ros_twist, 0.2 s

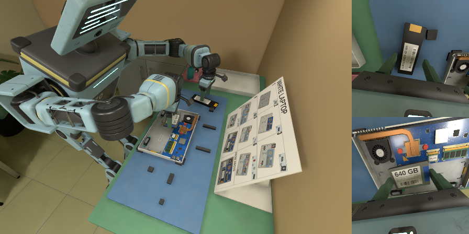R 460 40 64, 0 -4 -100, 10 -99 4, 95. L 570 285 59, 0 0 -100, -23 -97 0, 68. Base. Camera 666 -494 646, -24 67 -71, 94 34 1

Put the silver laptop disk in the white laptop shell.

right_twist: {linear: {x: -0.068, y: 0.131, z: -0.002}, angular: {x: -0.02, y: 0.00, z: -0.24}}
right_gripper: {position: 0.086}
left_twist: {linear: {x: 0.002, y: 0.009, z: -0.024}, angular: {x: 0.03, y: 0.00, z: 0.08}}
left_gripper: {position: 0.068}
cmd_vel: {linear: {x: 0.000, y: 0.000}, angular: {z: 0.00}}
